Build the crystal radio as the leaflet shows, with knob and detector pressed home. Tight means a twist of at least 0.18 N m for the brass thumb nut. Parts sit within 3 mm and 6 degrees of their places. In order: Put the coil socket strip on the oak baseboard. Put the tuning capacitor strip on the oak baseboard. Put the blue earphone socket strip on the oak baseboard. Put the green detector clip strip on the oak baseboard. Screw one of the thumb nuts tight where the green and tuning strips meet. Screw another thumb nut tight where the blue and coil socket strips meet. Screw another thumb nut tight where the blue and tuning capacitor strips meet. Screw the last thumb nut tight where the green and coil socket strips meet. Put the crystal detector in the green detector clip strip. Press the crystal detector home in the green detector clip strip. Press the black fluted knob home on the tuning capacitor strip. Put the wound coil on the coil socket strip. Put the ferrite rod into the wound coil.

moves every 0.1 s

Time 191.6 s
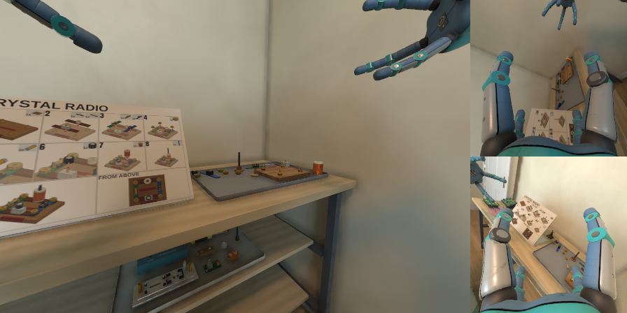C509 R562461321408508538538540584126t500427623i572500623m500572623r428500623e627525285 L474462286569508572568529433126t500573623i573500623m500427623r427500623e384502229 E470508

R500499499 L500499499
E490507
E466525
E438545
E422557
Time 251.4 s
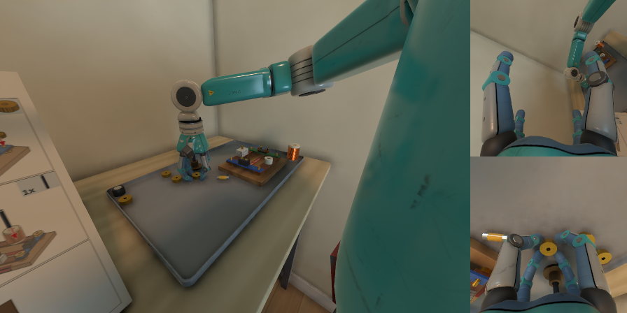C524 R475558349500600500421500561028t500480623i521500623m500521624r481500624e547491353 L454456272537508592588529462126t500573623i573500623m500427623r427500623e393495184 E449524

Rt500506500i495500500m500494500r505500500
Rt500505500i495500500m500495500
Rt500502499i498500499m500498499r502500499
Rt500505497i492500496m500492496r509500496
Rt500510494i486500492m500486492r515500492
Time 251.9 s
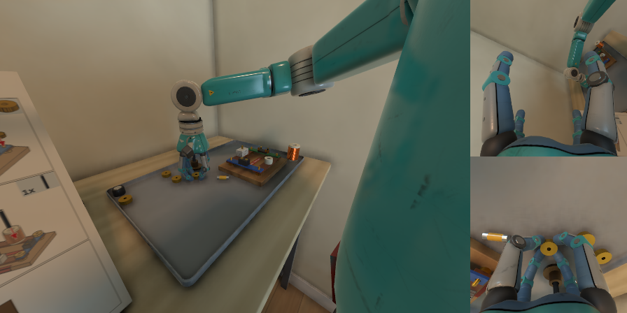C524 R475558349500600500421500561022t500482623i518500623m500517623r483500623e547491353 L454456272537508592588529462126t500573623i573500623m500427623r427500623e393495184 E449524

R501492500t500512493i483500491m500483490r518500490
R502481500t500512494m500483491
R505470504500501500500
R511463509500503500500m500484492
R520464516500504500500
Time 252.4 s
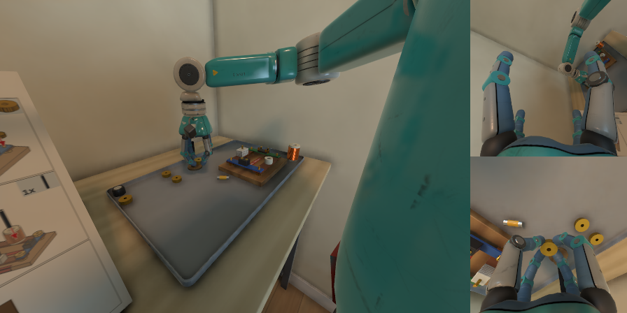C524 R479545352500600500423500564020t500483622i518500622m500516622r484500623e550486354 L454456272537508592588529462126t500573623i573500623m500427623r427500623e393495184 E449524

R528470522500505500500
R534479527500506500500
R537487531500508500500
R539492532500508500500
R540495533500508500500
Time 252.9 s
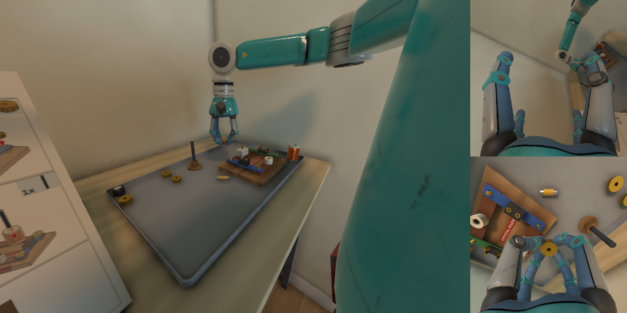C524 R498537367500600500432500573020t500483622i518500622m500516622r484500623e567476354 L454456272537508592588529462126t500573623i573500623m500427623r427500623e393495184 E449524

R540499533500508499500
R539501532500508500500
R536504530500507500500
R533508527500506500500
R524513520500505500500
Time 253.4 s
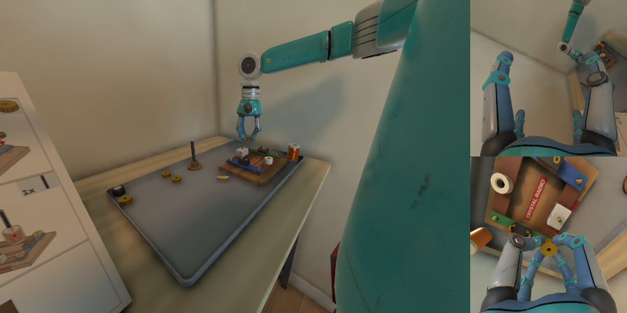C524 R517540384500600499442500581020t500483622i518500622m500516622r484500623e579472350 L454456272537508592588529462126t500573623i573500623m500427623r427500623e392495184 E449524

R514516511e502502500
R506514504501501499500e500502501
R502506501
R501500500500500500500
hold
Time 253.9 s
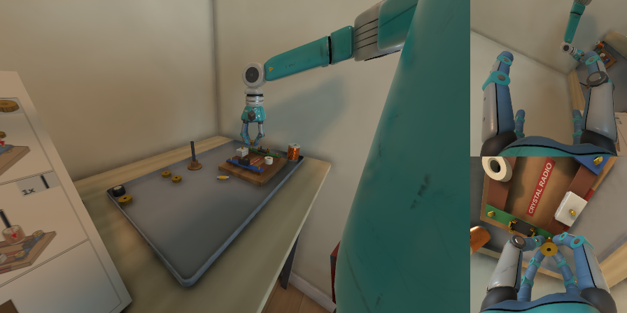C524 R519545386500600500443500582020t500483622i518500622m500516622r484500623e580473350 L454456272537508592588529462126t500573623i573500623m500427623r427500623e392495184 E449524

hold
R500499499500498500500
R500499499500494500500
R500499500500489500500
R500499500500485500500
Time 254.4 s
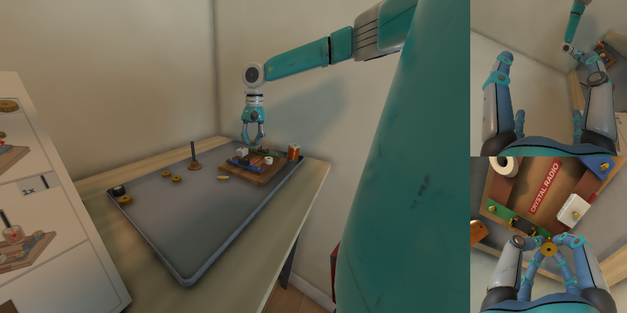C524 R519545386500600500434500575020t500483622i518500622m500516622r484500623e580473350 L454456272537508592588529462126t500573623i573500623m500427623r427500623e392495184 E449524

R500500500500485501500
R500500500500488501500
R500500500500492500500
R500502499
R500503499
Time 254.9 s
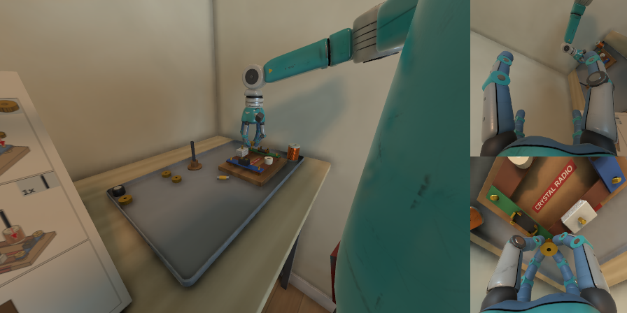C524 R519547386500600499423500564020t500483622i518500622m500516622r484500623e579473350 L454456272537508592588529462126t500573623i573500623m500427623r427500623e393495184 E449524

R501504499
R501503500
R500502500
R500502499
R501502499
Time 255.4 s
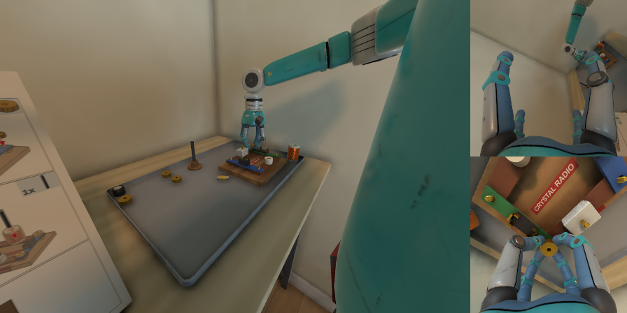C524 R519549386500600499423500564020t500483622i518500622m500516622r484500622e579475351 L454456272537508592588529462126t500573623i573500623m500427623r427500623e393495184 E449524

R501501500
R501502500
R501503500
hold
R501499500
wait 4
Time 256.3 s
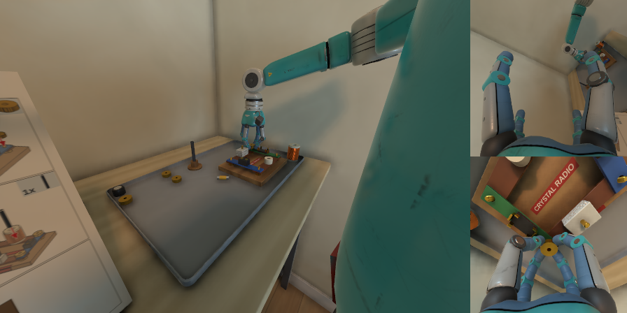C524 R519549386500600499423500564020t500483622i518500622m500516622r485500622e579475351 L454456272537508592588529462126t500573623i573500623m500427623r427500623e392495184 E449524

hold
R501500500500524500500
R501501500500549500500
R501501500500559500500
R500501500500560501500
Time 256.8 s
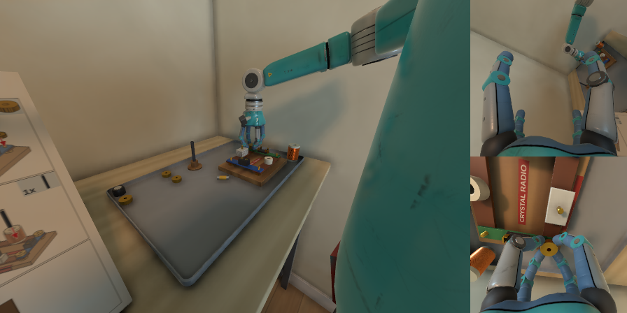C524 R519549386500600500480500598020t500483622i518500622m500516622r484500622e579475351 L454456272537508592588529462126t500573623i573500623m500427623r427500623e392495184 E449524

R500502500500561501500
R500502500500561501500
R500502500500561500500
R500502501500560500500
R500502501500561501500
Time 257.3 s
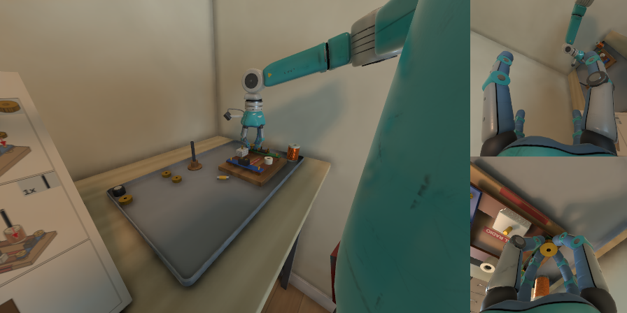C524 R519549386500600500579500561020t500483622i517500622m500516622r484500622e579475351 L454456272537508592588529462126t500573623i573500623m500427623r427500623e392495184 E449524

R501502501500561501500
R501502501500560501500
R501502501500561501500e500498500
R501502501500561501500
R501502501499561500500
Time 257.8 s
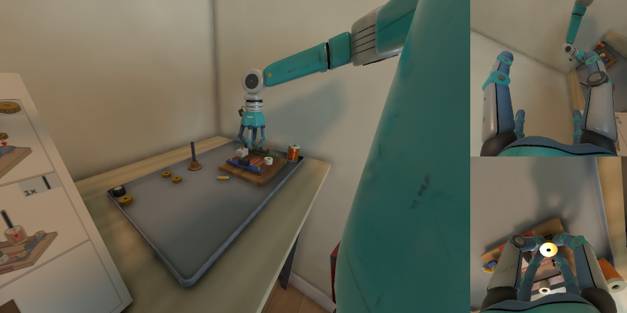C524 R519549386500600500590500456020t500483622i517500622m500516622r484500622e579475351 L454457272537508592588529462126t500573623i573500623m500427623r427500623e393496184 E449524

R501502501499561500500
R501502501500561501500
R502502501500560501500i485499493r518499491
R502502501500561500500
R502502501499561500500
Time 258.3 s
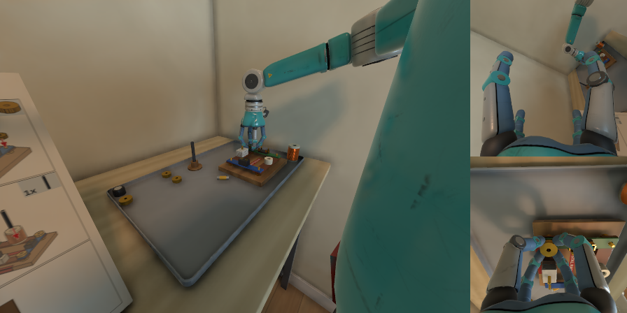C524 R519549386500600500500500400020t500483622i517500622m500517622r484500622e579475351 L454457272537508592588529462126t500573623i573500623m500427623r427500623e393496184 E449524

R502502501500561500500
R502502501500561500500
R502502501499561500500e498498501
R502502500499560501500i484499492r518499490
R502502500500560501500
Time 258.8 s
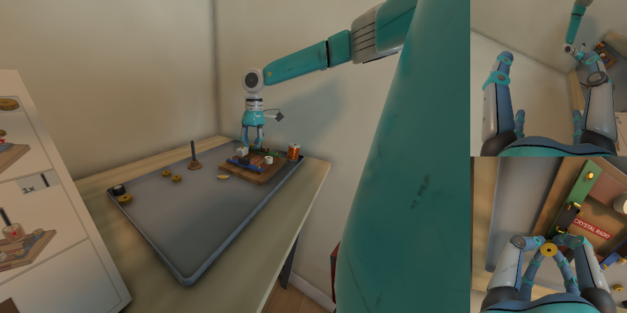C524 R519549386499600500410500456020t500483622i517500622m500517622r484500622e579474351 L454456272537508592588529462126t500573623i573500623m500427623r427500623e392495184 E449524

R502502500500561500500
R501502500499557500500
R501502500499536500500
R501502500500513500500i484499492r517499491
hold
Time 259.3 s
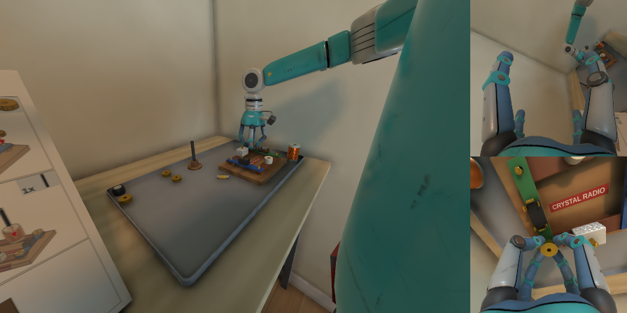C524 R519549386500600500402500520020t500483622i518500622m500517622r484500622e579474351 L454456272537508592588529462126t500573623i573500623m500427623r427500623e392495184 E449524

hold
R501501500t500508496i488499495m500488495r513499494
R501500500t500503498i496500498m500496498r505500498
Rt500499500i501500500m500501500r499500500
Rt500498500i502500500m500502500r498500500
Rt500497500i503500500m500503500r497500500
R501500499500496500500i502500500
R501494499500475500500
R501489500500453500500i499500500
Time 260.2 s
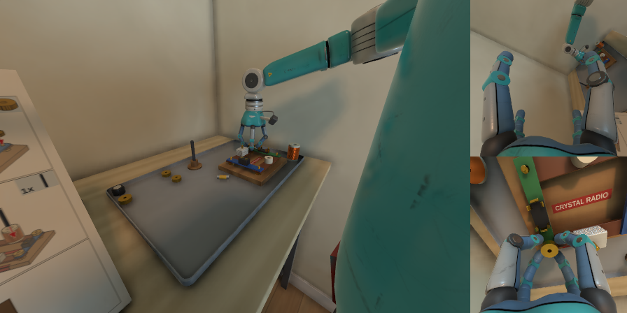C524 R519548386500600500400500505027t500480622i521500622m500520623r481500623e579474350 L454456272537508592588529462126t500573623i573500623m500427623r427500623e392495184 E449524

R500490500500442500500
R500496500500440500500
R501499499500439500500t500499500i501500500r498500500
R501499499501440500500m500501500
R500498500501440500500r497500500
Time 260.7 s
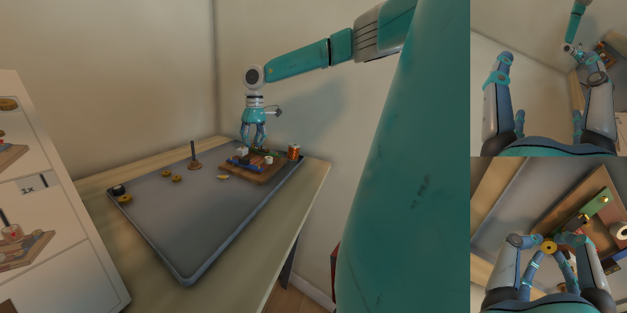C524 R519546386500600499450499413028t500479622i521500622m500521623r480500623e580473350 L454456272537508592588529462126t500573623i573500623m500427623r427500623e392495184 E449524

R500498500501440500500t500499501i501500501
R500499499501440499500m500501501
R501499499501439499500
R501499499500439500500
R501499500500440500500e500498500
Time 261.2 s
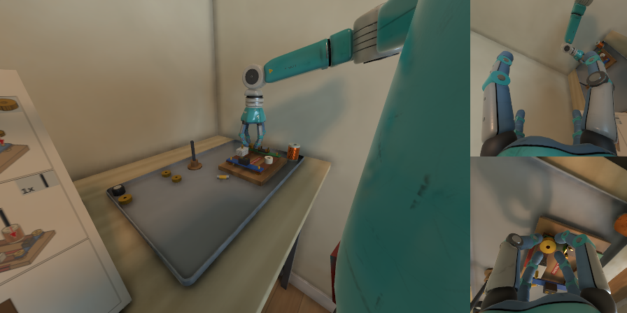C524 R519546386500600500556500417031t500478623i522500623m500522623r478500623e580474350 L454456272537508592588529462126t500573623i573500623m500427623r427500623e392495184 E449524

R500499500500440500500
R500498500501440500500
R500499499501440500500
R501498500501440500500
R501499499500439499500
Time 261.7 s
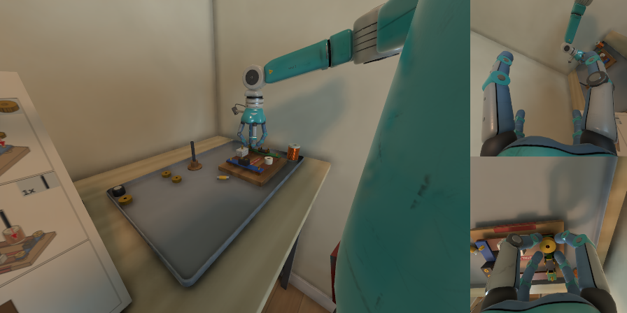C524 R519547386499600500599501514031t500478623i522500623m500522624r478500623e580474350 L454457272537508592588529462126t500573623i573500623m500427623r427500623e392495184 E449524

R501499499500440499500
R500499500500439500500
R500498500500440500500
R500498499501440500500
R500499499501440500500
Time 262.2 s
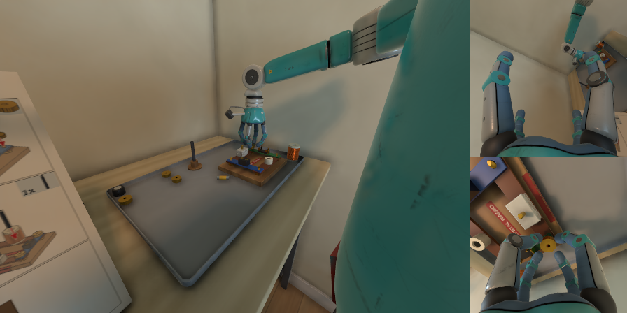C524 R519547386500600500530500595031t500478623i522500623m500522624r478500623e580475350 L454456272537508592588529462126t500573623i573500623m500427623r427500623e393495184 E449524

R501499500500440500500
R501499500500440500500e500497500
R500499500501440500500
R500499500501444500500
R501503499500465499500
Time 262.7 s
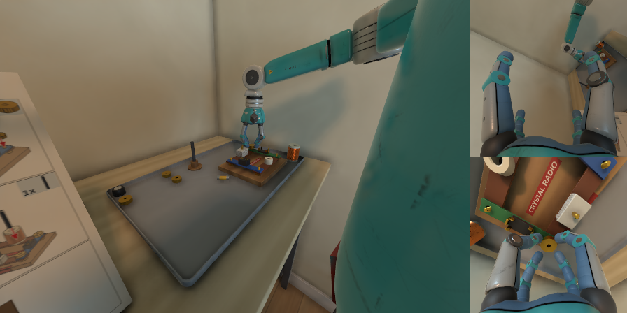C524 R519547386499600500429500571031t500478623i522500623m500522624r478500623e580474350 L454457272537508592588529462126t500573623i573500623m500427623r427500623e393496184 E449524

R501506499500487499500
hold
hold
R501499500t500499500
hold
Rt500504500i495500500m500495500r503500501
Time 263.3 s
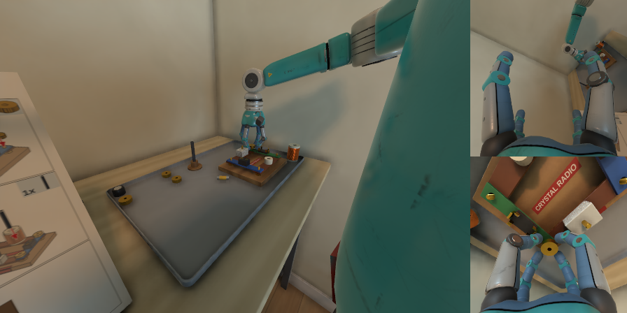C524 R519549386500600500422500562030t500478623i522500623m500522624r478500623e579475351 L454457272537508592588529462126t500573623i573500623m500427623r427500623e393496184 E449524

Ri494500500m500494500r504500501
Rt500505500m500494499r504500500
Rt500504500i499500500m500495500r506500500
Rt500503498i493500497m500494497r505500497
Rt500507496i486500493m500487494r511500495
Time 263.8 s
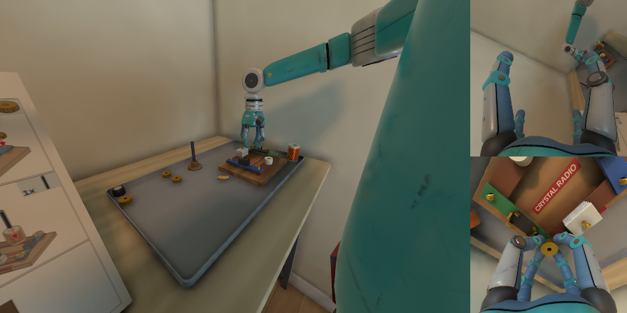C524 R519549386500600500422500562022t500482623i519500624m500518624r483500623e579475351 L454457272537508592588529462126t500573623i573500623m500427623r427500623e393496184 E449524

R501499500500504500500t500508495i485500492m500486492r511500494
R501499500500524501500i486500493m500487493r510500495
R501498500500547501500
R501498500500558500500t500509496i485500493m500486493r511500495
R501498500500560500500t500510495i483500492m500484492r512500494
